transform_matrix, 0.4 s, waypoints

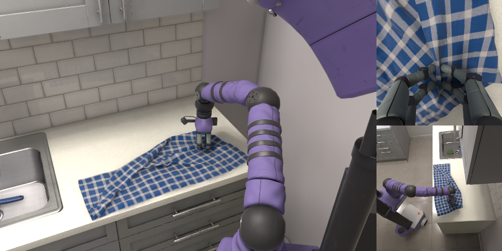R 254 -584 924, 0 0 -100, 16 -99 0, 9, tips 18 -13 146, 18 11 145, -18 12 145, -18 -13 146. Camera 168 629 1860, 10 -82 -57, -99 -12 0
matrix: 0.988 0.157 0.004 0.254 0.157 -0.988 -0.004 -0.584 0.004 0.005 -1.000 0.924; gripper: 0.009; thumb: 0.018 -0.013 0.146; index: 0.018 0.011 0.145; middle: -0.018 0.012 0.145; ring: -0.018 -0.013 0.146

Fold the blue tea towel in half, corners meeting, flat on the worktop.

matrix: 0.987 0.161 0.008 0.254 0.161 -0.987 -0.006 -0.585 0.007 0.007 -1.000 0.931; gripper: 0.012; thumb: 0.018 -0.014 0.147; index: 0.018 0.015 0.146; middle: -0.018 0.014 0.146; ring: -0.018 -0.014 0.146
